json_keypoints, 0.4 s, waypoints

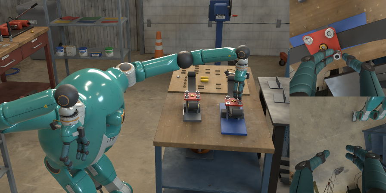R 267 -460 233, 0 0 -100, 0 100 0, 40, tips 0 -29 145, 12 28 146, -12 28 146. L 621 482 127, 0 1 -100, 9 100 1, 21, tips 0 19 146, 12 -18 146, -12 -18 147. Base. Camera 896 -1214 886, -40 82 -41, 91 42 -4
{"right": {"points": [267.0, -460.1, 353.3, 266.7, -490.0, 233.3, 266.5, -429.9, 233.3], "thumb": [0.0, -29.3, 145.1], "index": [11.5, 28.3, 146.3], "middle": [-11.5, 27.6, 146.4]}, "left": {"points": [620.8, 480.0, 247.1, 622.4, 501.8, 127.4, 618.9, 461.3, 126.9], "thumb": [0.0, 19.4, 145.7], "index": [11.5, -18.3, 146.3], "middle": [-11.5, -18.4, 146.7]}, "base": [0.0, 0.0, 0.000]}

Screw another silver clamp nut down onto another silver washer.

{"right": {"points": [266.4, -460.4, 352.5, 266.9, -490.6, 232.4, 266.8, -429.8, 232.5], "index": [11.5, 28.8, 147.2], "middle": [-11.5, 27.3, 146.5]}, "left": {"points": [620.4, 480.1, 247.7, 604.4, 494.8, 127.9, 635.5, 468.5, 127.4], "thumb": [0.0, 18.8, 145.7], "index": [11.5, -18.4, 146.3], "middle": [-11.5, -18.8, 146.7]}, "base": [-0.2, 0.4, 0.000]}
